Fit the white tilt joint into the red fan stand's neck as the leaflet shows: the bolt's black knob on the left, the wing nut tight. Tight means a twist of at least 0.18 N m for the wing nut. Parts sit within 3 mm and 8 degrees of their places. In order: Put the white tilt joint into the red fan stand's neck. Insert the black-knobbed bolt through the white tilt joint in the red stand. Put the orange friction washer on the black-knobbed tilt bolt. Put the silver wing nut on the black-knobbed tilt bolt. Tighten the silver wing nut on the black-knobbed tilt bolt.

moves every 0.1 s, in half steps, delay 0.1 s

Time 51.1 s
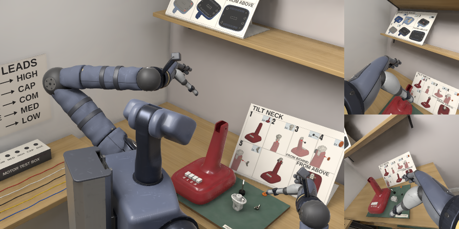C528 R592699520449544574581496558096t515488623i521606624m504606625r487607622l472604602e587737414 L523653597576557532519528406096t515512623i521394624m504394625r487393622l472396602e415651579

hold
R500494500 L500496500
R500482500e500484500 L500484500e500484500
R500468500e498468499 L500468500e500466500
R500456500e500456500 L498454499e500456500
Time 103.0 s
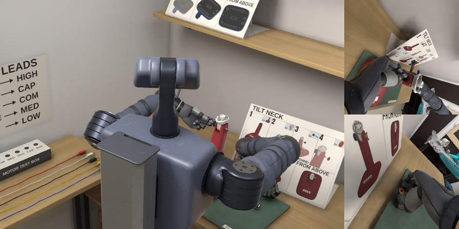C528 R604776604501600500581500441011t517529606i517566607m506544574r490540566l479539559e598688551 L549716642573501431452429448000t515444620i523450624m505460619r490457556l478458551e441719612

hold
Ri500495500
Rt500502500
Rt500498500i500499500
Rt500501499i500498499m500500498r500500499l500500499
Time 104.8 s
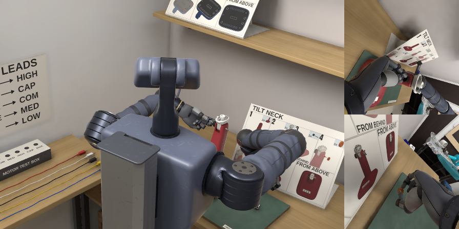C528 R603766604500600500581500441007t518532607i518561608m506545565r490541558l478541553e601682550 L549716642573500431452429448000t515444620i523450624m505460619r490457556l478458551e441719612

hold
R500496500501502503500
R492484504507506514500
R485468509514510526500
R482462510515512532500
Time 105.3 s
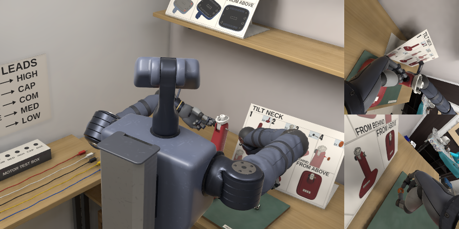C528 R602764605493600504579508439007t518532607i518561608m506545565r490541558l478541553e603681549 L549716642573500431452429448000t515444620i523450624m505460619r490457556l478458551e441719612

R480462508515512532500
R480462508515512532500
R480464508516510534500
R480464508516510534500
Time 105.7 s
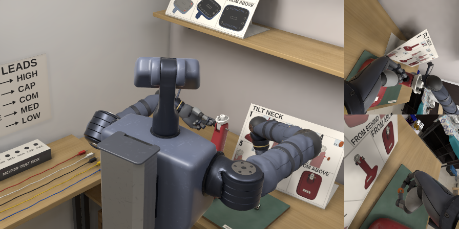C528 R597755607471594517568533435007t518532607i518561608m506545565r490541558l478541553e610677543 L549716642573500431452429448000t515444620i523450624m505460619r490457556l478458551e441719612

R480464508515512532500
R479464510515512532500
R479466510517512533500
R480466508517512533500
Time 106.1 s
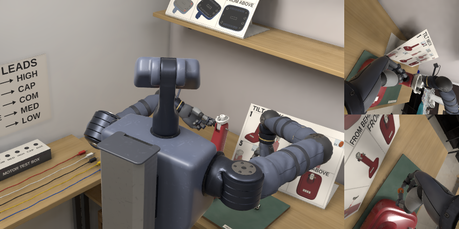C528 R591747610451582531551555435007t518532607i518561608m506545565r490541558l478541553e616677536 L549716642573500431452429448000t515444620i523450624m505460619r490457556l478458551e441719612

R480466508515512532500
R479466510515510532500
R477466509517510533500
R477466509517512533500
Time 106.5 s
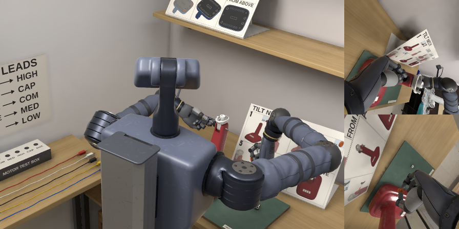C528 R586739613437564544530573439007t518532607i518561608m506545565r490541558l478541553e621679530 L549716642573500431452429448000t515444620i523450624m505460619r490457556l478458551e441719612

R479466510517512533500
R479466510517512533500
R477466509515510532500
R477468509515510532500
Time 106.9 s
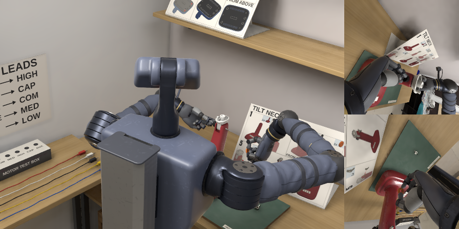C528 R581730615429541557505584447007t518532607i518561608m506545565r490541558l478541553e625683523 L549716642573501431452429448000t515444620i523450624m505460619r490457556l478458551e441719612

R476468511517512533500e508522477
R475468510517512533500e508522474
R475468510515512532500
R475470512515510529500
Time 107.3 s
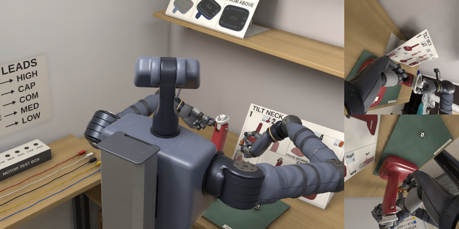C528 R575722618427516567480588458007t518532607i518561608m506545565r490541558l478541553e626688518 L549716642573501431452429448000t515444620i523450624m505460619r490457556l478458551e441719612

R475476517512508525500
R473484518508506517500
R471488522505504511500
R472492525504502505500
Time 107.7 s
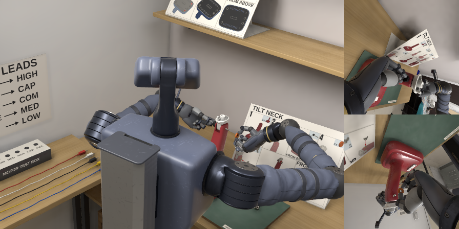C528 R570717622430499571464587465007t518532607i518561608m506545565r490541558l478541553e626693517 L549716642573501431452429448000t515444620i523451624m505460619r490457556l478458551e441719612

R475498524
R483500515
hold
hold
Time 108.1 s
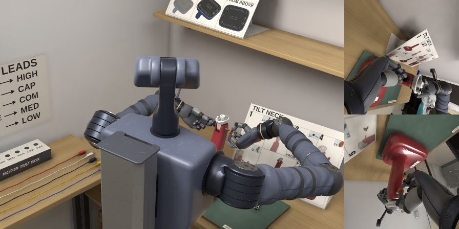C528 R565716626430498572463587467007t518532607i518561608m506545565r490541558l478541553e623694521 L549716642573500431452429448000t515444620i523450624m505460619r490457556l478458551e441719612

hold
hold
R496498502503508502500
R495498504504514505500
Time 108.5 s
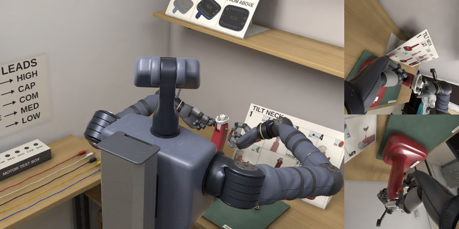C528 R565716626431497572462587467007t518532607i518561608m506545565r490541558l478541553e623694521 L549716642573500431452429448000t515444620i523450624m505460619r490457556l478458551e441719612

R493498503502510504500
R492500504500504500500
R494500506
R496500507
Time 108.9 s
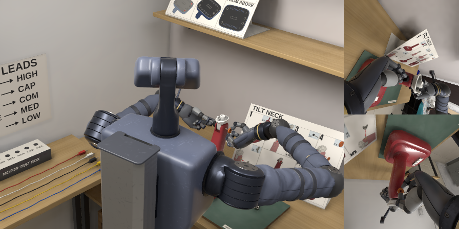C528 R564716627436495577459586471007t518532607i518561608m506545565r490541558l478541553e624695520 L549716642573501431452429448000t515444620i523450624m505460619r490457556l478458551e441719612

R495500504
R496500502
R496500502
hold
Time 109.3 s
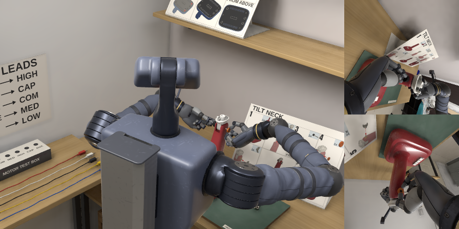C528 R563716628436495577459586471007t518532607i518561608m506545565r490541558l478541553e623694521 L549716642573501431452429448000t515444620i523450624m505460619r490457556l478458551e441719612

hold
hold
R497500501
R494500506
R493500507
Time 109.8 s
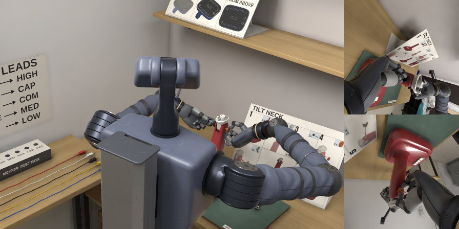C528 R562716629436495577459586471007t518532607i518561608m506545565r490541558l478541553e623694522 L549716642573501431452429448000t515444620i523450624m505460619r490457556l478458551e441719612

R493500507i501497499r500501499
Rt500501500i500499500r500501500
Rt500499500i500501500r500499500
R500498500t500497500i499502500r500499500
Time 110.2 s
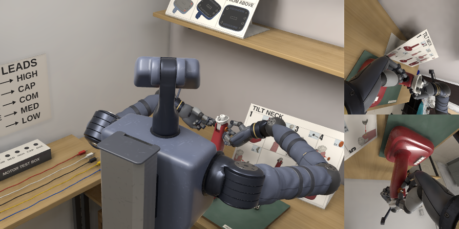C528 R561716630436495577459586471007t518531607i518561608m506545565r490542558l478541553e622695523 L549716642573500431452429448000t515444620i523450624m505460619r490457556l478458551e441719612

Rt500496500i500504500
Rt500496500i500505500m500499503r500500502l500500502
Ri500505500m500499505l500499504
Ri499504500m500499507r500501504
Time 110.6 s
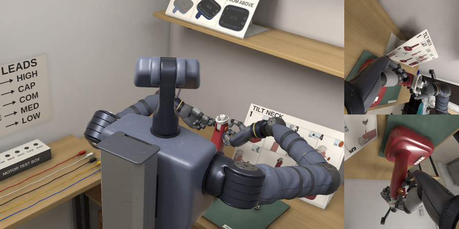C528 R561716630436495577459586471013t518527607i518565608m506544566r490541559l478541554e622694523 L549716642573501431452429448000t515444620i523450624m505460619r490457556l478458551e441719612

Rm500500506r500500504
Ri499502500l500500502
Rm500500502
Rr500500502
Rl500500501
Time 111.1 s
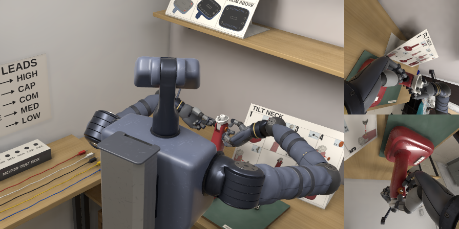C528 R561716630436495577459586471015t518526607i517569607m506543574r490541563l478540558e622694523 L549716642573501431452429448000t515444620i523450624m505460619r490457556l478458551e441719612

R502500497i500500501r500500502 Lt502493496m500499501
R515500484i500499501r500499502l501499502 L499500502t501502500i499500499m501492504r500501502l500501501
R530500469i500499500 L496500502t500520504i501487501m501482505r500503504l501501503
R538506460495502497500 Lt500533505i501480501m501471506r500502508l501503506
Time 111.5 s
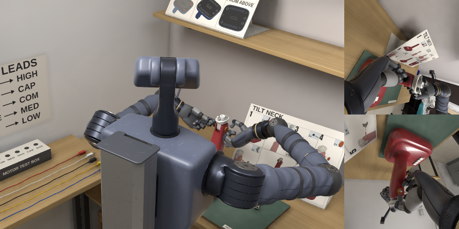C528 R563716628436495577459586471015t518526607i517569608m506543574r490540566l479540559e623694522 L549716642573500431452429448000t515444619i523450624m505459619r490458557l478459552e441719612

R537512458490502493500t500502500i501497500 Lt500532506m501473507r500501507l501502507
R533516462483502489500t500502499i501497499r500500499l500500499 L499500502t499533507i501483502
R527520463478502486500t500502500i500497500l500499500 L499500502t499513501i500494500m500489502r500500502l500500502
R522524467473502482500t500501499i500498499l500500499 L505500496r500500501l500500501
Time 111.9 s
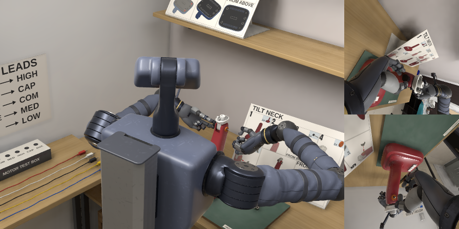C528 R571719619437507578464586464012t518528606i518566607m506543574r490540566l479539559e627692514 L549716643573501431452429448030t515476624i524430625m506432625r490460565l479461559e441718612

R518530469469504482500t500501500i499500500l500500501 L509498489i499499500
R515530469467504481500i500498499l500500499 L512498489501500498500
R515530469468504479500i500500501r500500501l500500501e502462508 L511500491t500494500i500503500m500504500
R514530471470504480500e500466512 L506502494498500499500t500489500i500511500m500511500
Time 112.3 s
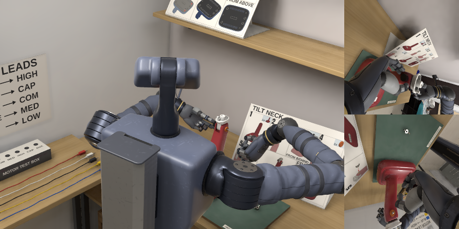C528 R576727612442533575474580445010t518529606i518564607m506543574r490540566l479539559e629685513 L551716641573500431451430448036t515479624i524428625m506428625r490460566l479461559e442719612

R513530473469504482500 L502500497t501495499i500502500m500503499
R513532473467504481500 Lt500499500i500501500m500502500
R514530471468504479500l500500499 Lt500499500i500501500m500501500
R514530471468504479500 Lt501491498i499507499m500507499r500500499l500499499
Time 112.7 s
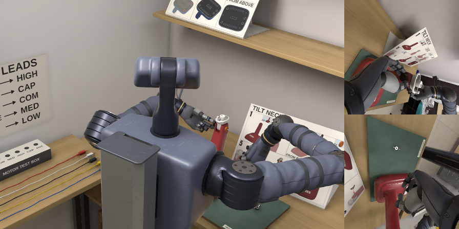C528 R579734605451557566483568429010t518529606i518565608m506543574r490540566l479539560e628679517 L551716640573499431451429449024t515472624i524433625m506433625r490460566l479461559e442719612

R516530472470504480500 Lt501483495i499510497m500510496r500500497l501500497
R515532474470504480500 Lt502481494i499510497m500510496l501499497
R513534473468504479500 Lr500500497
R512532474468504479500 Lt501482494r500500497l501500498
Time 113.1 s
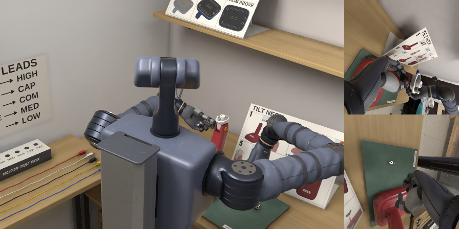C528 R583742599463577552490552415010t518529606i518565608m506543574r490540566l478539559e626676522 L551716640573500431451429449017t516469624i524437625m506437625r490460563l479460557e442719612

R513532473470504480500 Ll500500498
R513532473469506482500 Lr500500497l500500498
R513534473467506481500
R513534473468504479500 Lr500499497l500499498
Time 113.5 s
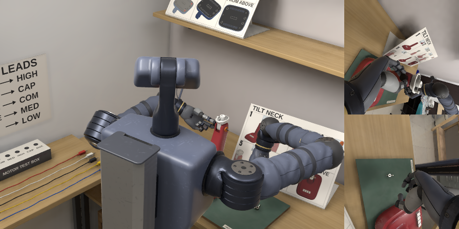C528 R587750592477592533493532406010t518529606i518565608m506543574r490540566l478539559e622675529 L551716640573500431451429449017t515469623i524437625m506437625r490460560l479460554e442719612

R514534476470504480500
R514534476472504481500
R511536476473502482500 Lr499499498l500499498
R509540479477502485500
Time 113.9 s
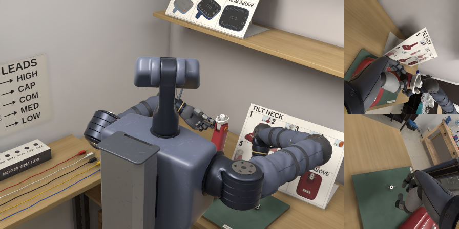C528 R590758585492599512494511401010t518529606i518565608m506543574r490540566l478539559e616678537 L551716640573500431451429449017t515469623i524437625m506437625r490459557l479459552e442719612

R507542486482502488500
R504544491490502493500 Lr500498499
R502540497497502498500
R501526498
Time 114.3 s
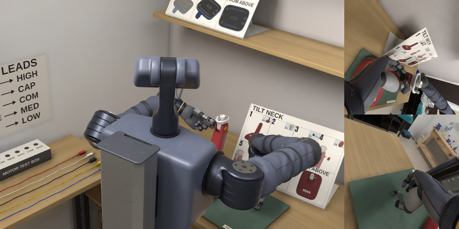C528 R592767582500600500492500400010t518529606i518565608m506543574r490540566l478539559e611684541 L551716640573500431451429449017t515469623i524437625m506437625r490457556l478458551e442719612

R500510500
Re498492503
hold
hold
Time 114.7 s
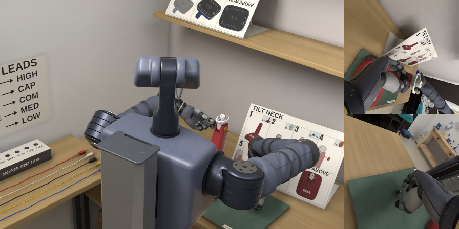C528 R592770582500600500492500400010t518529606i518565608m506543574r490540566l478539559e610685542 L551716640573500431451429449017t515469623i524437625m506437625r490457556l478458551e442719612

hold
R500516500
R500530500
R498532499
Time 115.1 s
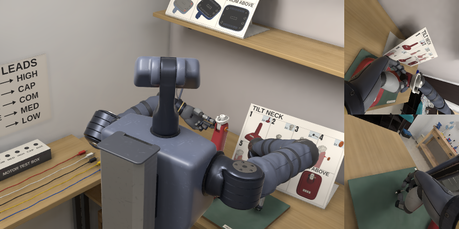C528 R592772582500600500492500400010t518529606i518565608m506543574r490540566l478539559e610685543 L551716640573500431451429449017t515469623i524437625m506437625r490457556l478458551e442719612

R498524499
R500512500
R500504500
hold
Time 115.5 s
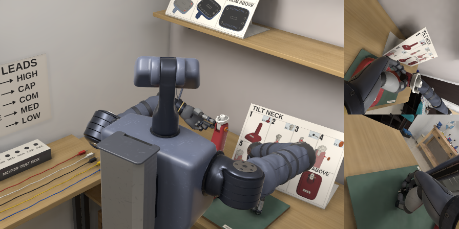C528 R592776582500600500492500400010t518529606i518565607m506543574r490540566l478539559e608689543 L551716640573500431451430449017t515469623i524437625m506437625r490457556l478458551e442719612

Rt500504500i500496500
Rt500505500
R502504501500500500500
Ri501496501
Ri501496501
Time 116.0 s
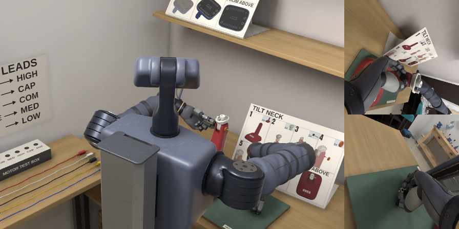C528 R592776582500600500492500400005t518533606i518562607m506543574r490540566l478539559e608689543 L551716640573500431451430449017t515469623i524437625m506437625r490457556l478458551e442719612

Rt500502500i501495500
Rt500498500i500499500
Rt500500499i500498499m500500499r500500499
Rt500502498i500497498m500500497r500500497l501500497
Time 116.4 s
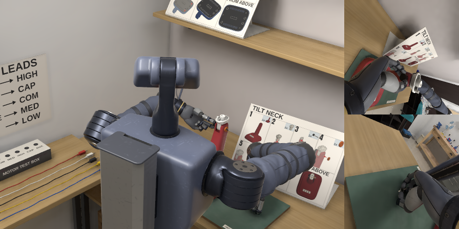C528 R592776582500600500492500400003t518534607i518561608m506543574r490540566l478539559e608689543 L551716640573500431451430449017t515469623i524437625m506437625r490457556l478458551e442719612

hold
R502502501i500496499m500500497r500500497
R500494500m500500497r500500497l500500498
R502486501m500500497l500500498
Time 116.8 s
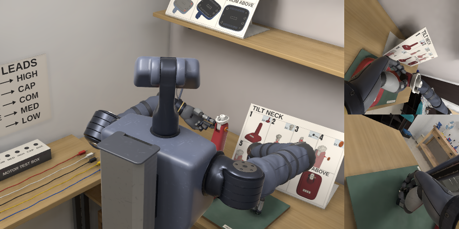C528 R592776582500600500492500400003t518534605i518560606m506543571r491540563l479539557e608689543 L551716640573500431451430449017t515469623i524437625m506437625r490457556l478458551e442719612

R500478500t500503499m500500497r500500497l500501498
R500472500m500500497l500501498
R500466500m500500497r499501498l500501498
R500462500
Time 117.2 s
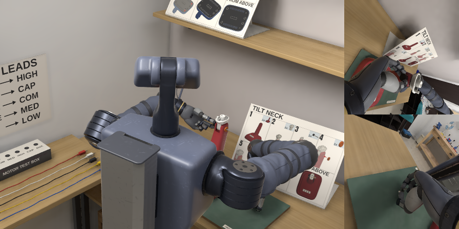C528 R592772582500600500492500400003t517534606i518559607m507544567r491540560l479540554e609686543 L551716640573500431451429449017t515469623i524437625m506437625r490457556l478458551e442719612

R500474500
R500490500i501497499m500501499r500501499l500501499
hold
R500500500
